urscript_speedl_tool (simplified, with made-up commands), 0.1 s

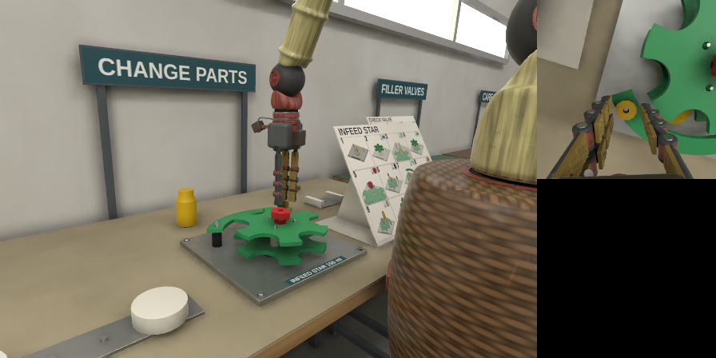R 42 226 776, 0 100 0, -50 0 -87, 37. Base. Camera 1140, 1 23 97, 100 -2 0

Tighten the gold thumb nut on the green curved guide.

speedl(in_tool([0.004, 0.003, 0.008, 0.00, 0.03, -1.99]), a=5)
rq_move(183)
set_base([0.000, 0.000, 0.00])
